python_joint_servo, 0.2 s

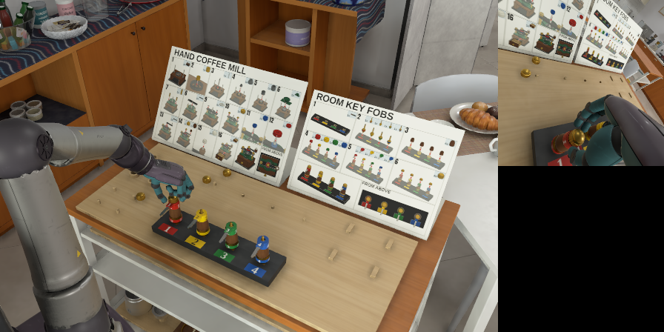R joints -71 15 -33 110 -36 49 92, 441 204 944, 0 0 -100, 86 -50 0, 30, tips 14 24 124, 24 69 125, 6 69 126, -10 40 66, -21 39 60. Torso joints 585. Base. Camera -104 -610 1783, 56 55 -61, 69 -72 -1
arm.servo_j([-1.235, 0.255, -0.574, 1.928, -0.634, 0.862, 1.607])
arm.gripper.move(0.030)
arm.move_thumb(0.014, 0.024, 0.124)
arm.move_index(0.024, 0.069, 0.125)
arm.move_middle(0.006, 0.069, 0.126)
arm.move_ring(-0.010, 0.040, 0.066)
arm.move_little(-0.021, 0.039, 0.060)
torso.move(0.585)
base.move(0.000, 0.000, 0.000)

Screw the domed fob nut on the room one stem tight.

arm.servo_j([-1.233, 0.256, -0.574, 1.926, -0.632, 0.862, 1.606])
arm.gripper.move(0.020)
arm.move_thumb(0.015, 0.029, 0.124)
arm.move_index(0.024, 0.064, 0.125)
arm.move_middle(0.006, 0.063, 0.126)
